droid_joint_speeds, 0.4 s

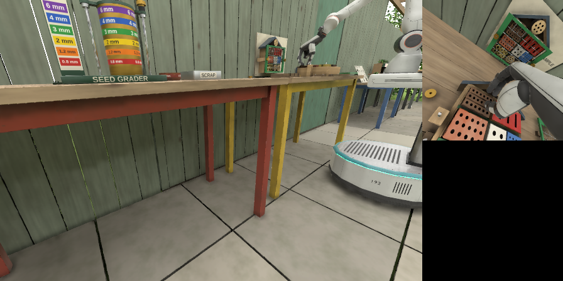R joints -16 3 118 -36 31 36, 608 126 903, 0 2 -100, 99 -11 0, 24, tips 21 43 176, 33 87 178, 9 89 177, -14 61 80, -31 59 72. Torso joints 399. Base. Camera -13 1714 807, 70 -63 -33, -68 -74 -2

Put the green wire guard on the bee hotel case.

[0.00, -0.08, -0.10, 0.10, 0.19, -0.22, 0.82, 0.000, 0.000, 0.000, 0.000, 0.003, -0.001, 0.000, 0.000, 0.000, 0.000, -0.008, 0.029, 0.002, -0.008, 0.022, 0.000, 0.000, 0.000, 0.000]
